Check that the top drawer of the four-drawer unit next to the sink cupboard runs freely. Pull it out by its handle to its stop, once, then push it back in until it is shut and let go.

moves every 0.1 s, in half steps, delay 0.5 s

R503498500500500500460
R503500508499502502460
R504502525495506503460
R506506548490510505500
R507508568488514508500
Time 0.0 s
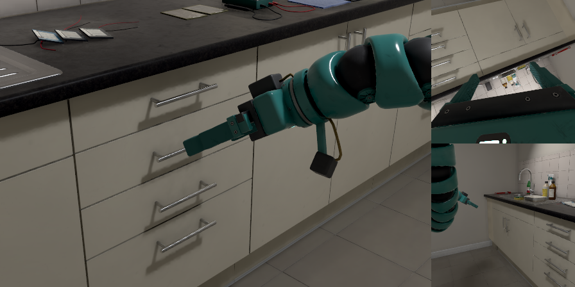C525 R495580424421553532452479415110e589573423

R508514587485518511500
R509516601482522511500
R510514610479526511460
R511518608479526511460
R510516610480524514460
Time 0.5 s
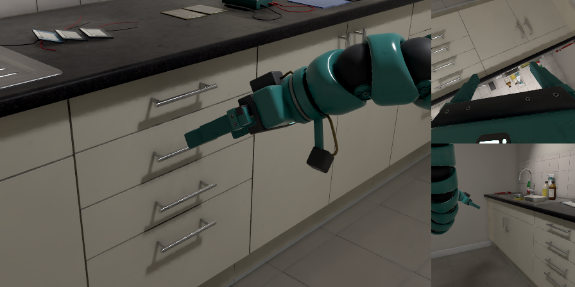C525 R496581433421552533447472420110e590577427

R510518610481524513500e506526551
R510518610481524513500e503520548
R508516609480524514500
R508518609480524514500
R508518609479524511500
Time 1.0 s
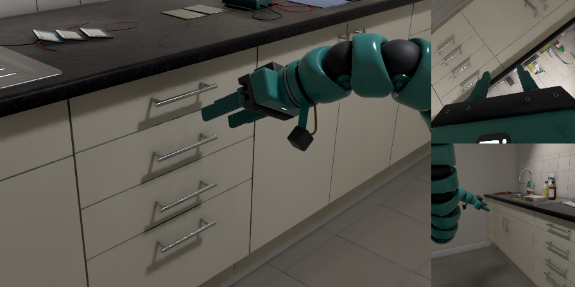C525 R498586461423550540437452439036e592586442

R507516607479524511500
R506518609481524513500e489508546
R504520607481524513500
R503518606480524514500
R501520608478524513500
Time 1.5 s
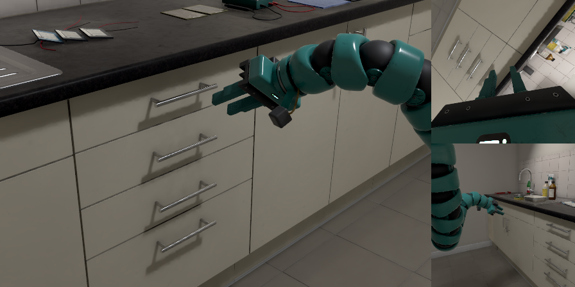C525 R500591491427550547433435464030e592591456

R498520608479524511500
R495520605481524513500e475498555
R493520605480524514500e472494556
R488522604480524514500
R484524603479522511500
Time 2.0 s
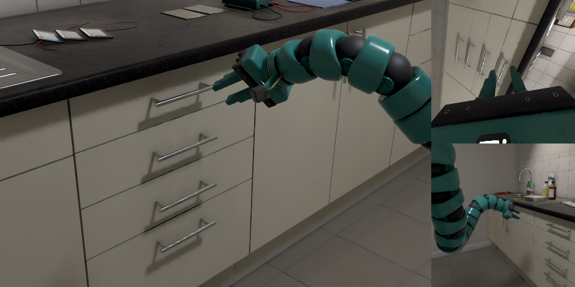C525 R500597520432551553436423493030e588593470

R479522596481522513500
R474520584482520511500
R472516568484516510500
R472516553488514508500
R477510536492510506500
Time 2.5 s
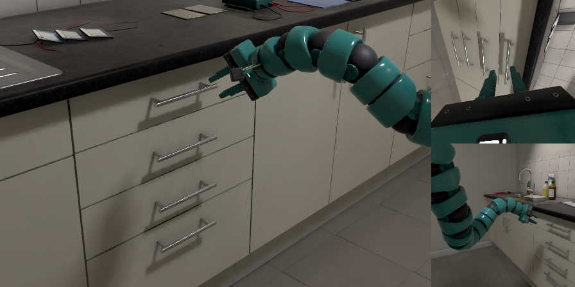C525 R497603548438554557447418521030e580592486

R483506520493506505500
R489500509
hold
hold
hold
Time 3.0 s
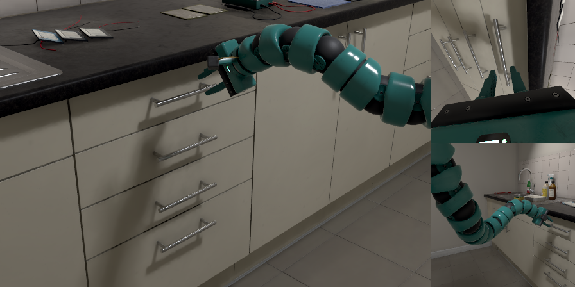C525 R490609566443557559458418539030e573590502

hold
hold
R502496494
R501496493
R501496496
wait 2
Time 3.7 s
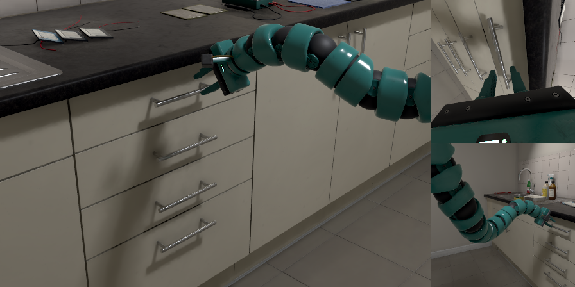C525 R489609568443557558460418541030e572589504

hold
R489510509
R477524520
R469534529
R469534532
R471528530
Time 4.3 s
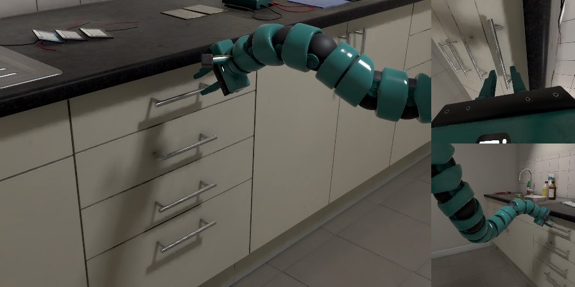C525 R489609567443557558460418541030e572589503

R476522524
R484516518
R490508515
hold
hold
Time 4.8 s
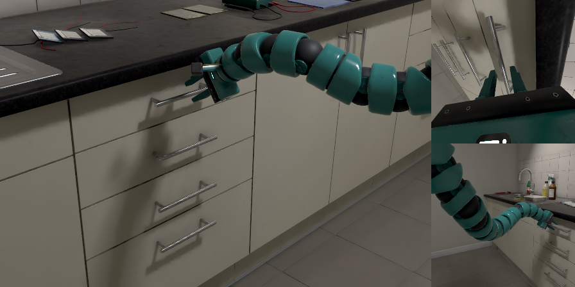C525 R481616573443557559460418541030e567589512

R501498498
R501498498500500500470
hold
hold
hold
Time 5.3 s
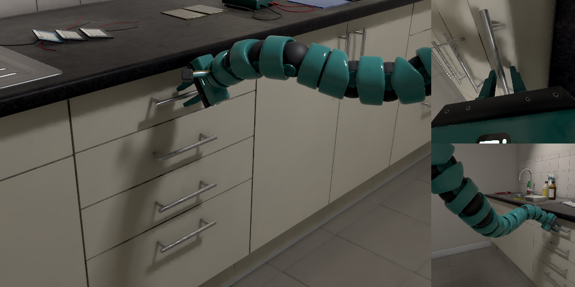C525 R478620577443557558460418541030e566588516

hold
hold
hold
hold
R504494495
R509494489
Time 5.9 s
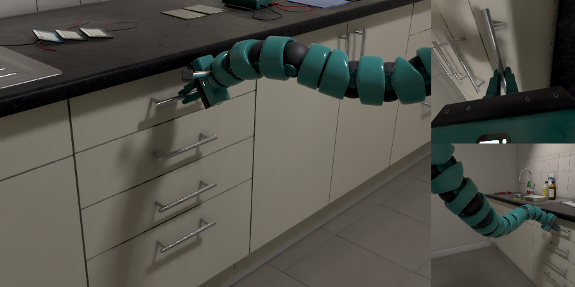C525 R478621577443558558459418541012e566588516

R516494482
R522494474
R535494464
R542494455
R544494453
R544494453e528514447
R550494446502502501500
R558494437
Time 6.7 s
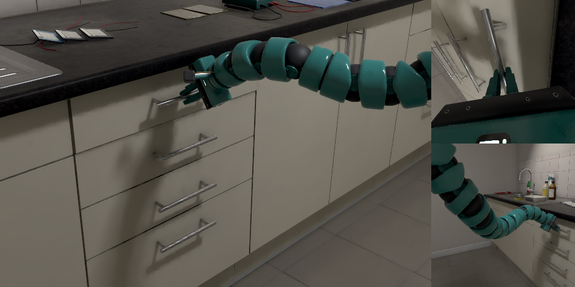C525 R480620575443557558460418541012e569591512

R564494431
R566494428
R569494425
R567494423e556508424
R567494423e560504425
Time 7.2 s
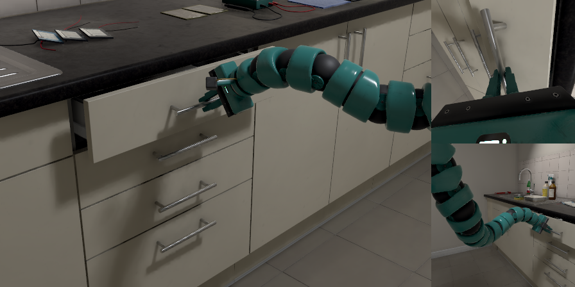C525 R494620561442558558460418541012e580597495

R567494423e564504431
R569494422e568504435
R567496421e570502439
R567496421e574498443
R566496419
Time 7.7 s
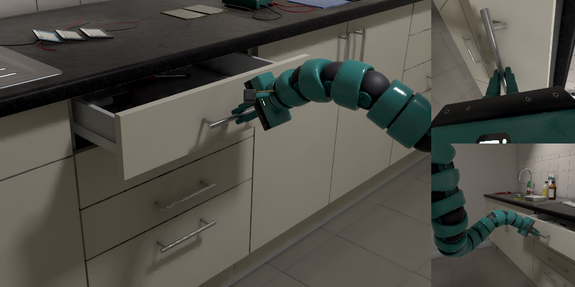C525 R513620542442558558460418541012e598600474

R566496419
R566496419
R560496422
R556496427
R547496435e561496482
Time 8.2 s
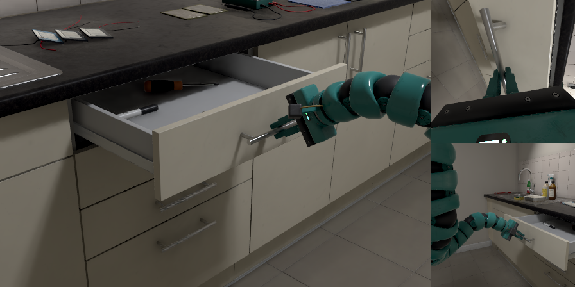C525 R533620523443557559460418541012e619601458

R539496444
R529496451
R523496459
R513496467
R507496474
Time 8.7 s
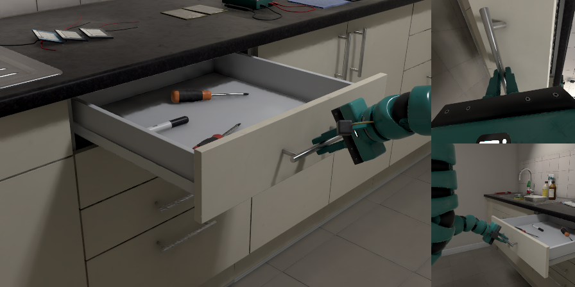C525 R552620504443557559460418541012e640601452

R502496480
hold
hold
hold
R495496485
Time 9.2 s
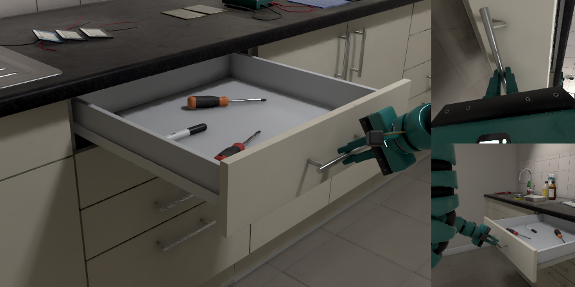C525 R560620496444557559460418541012e648601452

R500496482
R503496479
R504496477
R503496479
R503496479
R503496479
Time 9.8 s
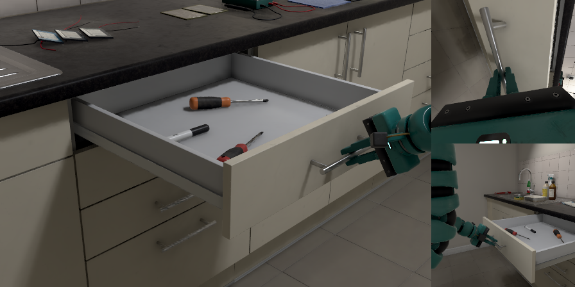C525 R561620495444557560460418541012e649601452

R503496479
R501496477
R504496477
R507496474
R503498497500500500500
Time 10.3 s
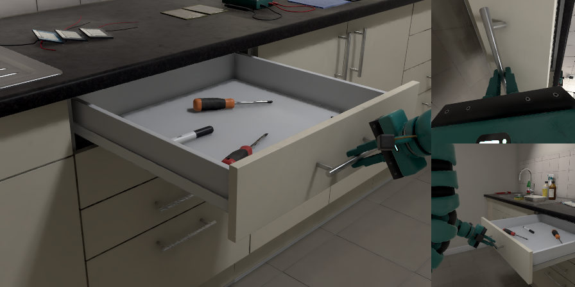C525 R563620493444557560460418541012e651602452

hold
hold
R501498496
hold
hold
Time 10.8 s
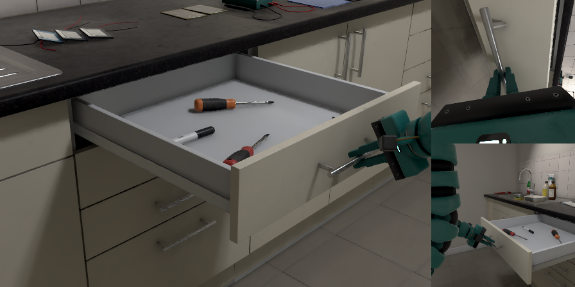C525 R563620493444557560460418540012e652602453

hold
R504498493
R506498490
R512498486
R515498483
R503498497500500500500
hold
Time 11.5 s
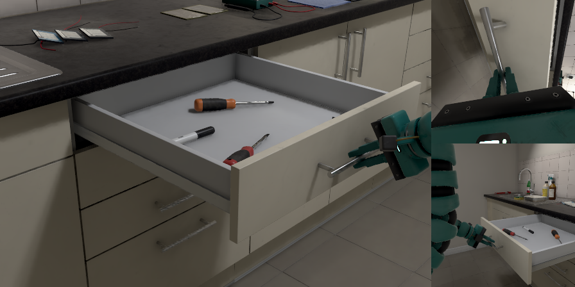C525 R563620493444557560460418540012e652602453

hold
hold
hold
hold
R493498505
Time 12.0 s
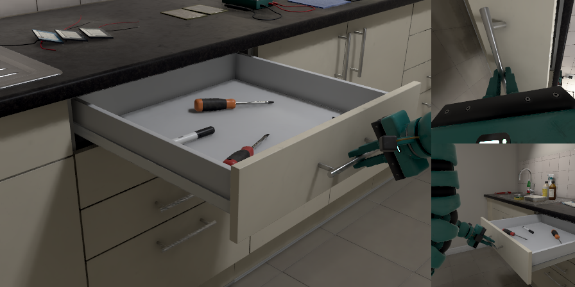C525 R563620493444557560460418540012e652602453

R481498515
R465498533
R452498546
R440498556
R432498565e422494504
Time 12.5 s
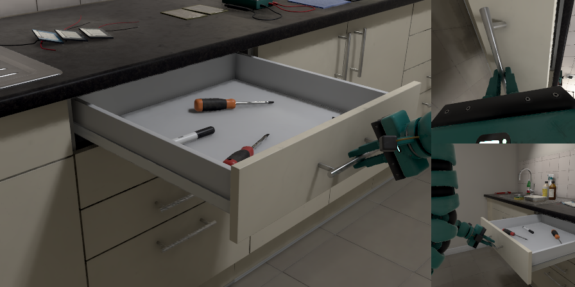C525 R563620493444557560460418540012e651602453

R425498570e411494510
R423498573e404496522
R421498575497500500500
R421498575
R420498573
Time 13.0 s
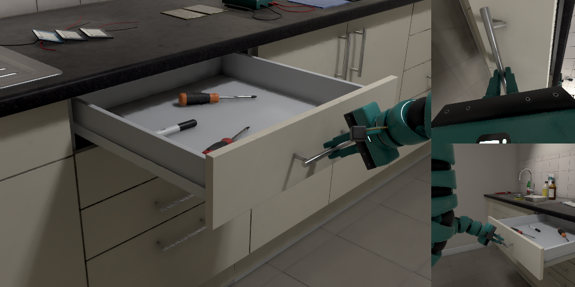C525 R549620507443557560460418540012e636602454

R420498573
R421498572
R421498572499498502500e422490565
R420498570e425486567
R418498572
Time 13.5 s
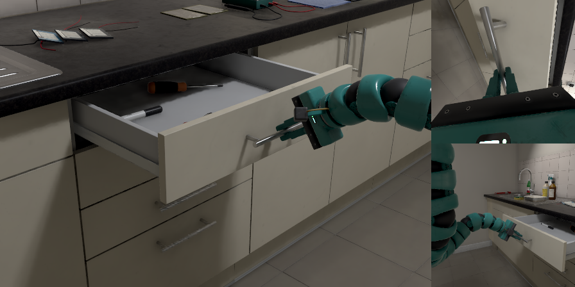C525 R528620528444557560460418540012e610602465

R420498570
R422498567
R428498564496496502500
R433498558
R441498549
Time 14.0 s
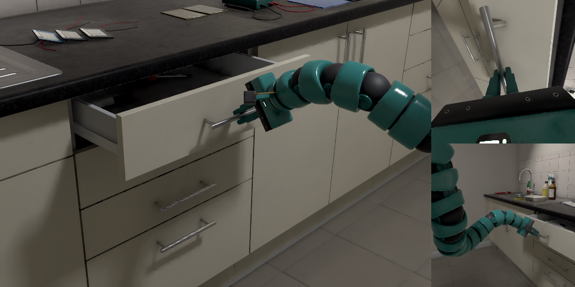C525 R506620550444557560460418540012e588599484

R453498538
R463498526
R470498519
R478496513
R483496507
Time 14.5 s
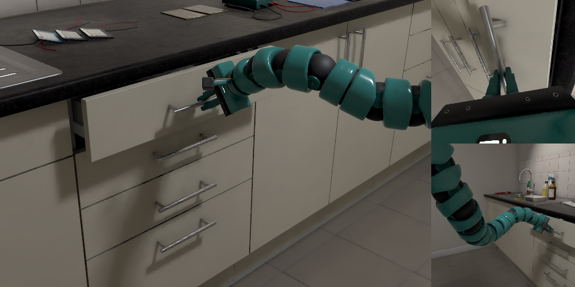C525 R487621570444557560460418541012e572593507

R490496499
R497496495
R495496496
hold
hold
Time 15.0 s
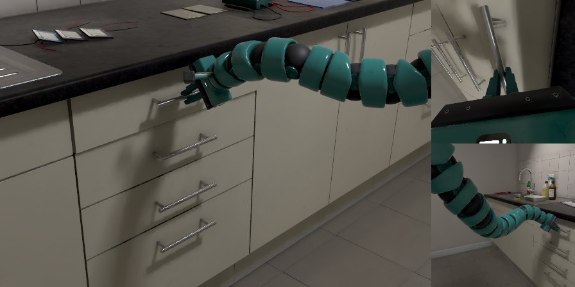C525 R479621578444557560460418541012e566588516

R501498498500500500500
hold
hold
hold
hold
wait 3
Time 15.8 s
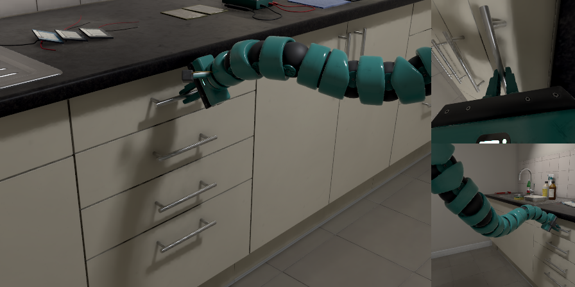C525 R479621578444558559459418541012e565588516

R501498498500500500512
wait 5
R504494495500500500506
R509486487499498502500
R514476475
R526466464
R537456452502500501540
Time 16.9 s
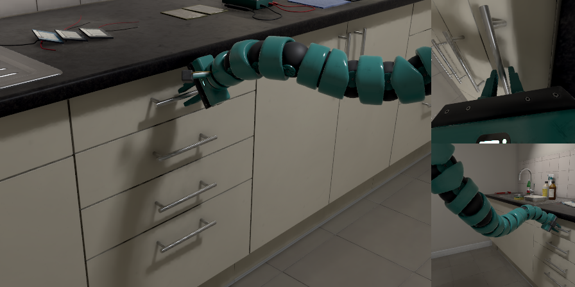C525 R478621578444558559459418541024e565588517

R550446443
R557440441
R556442443
R548450449
R536462459
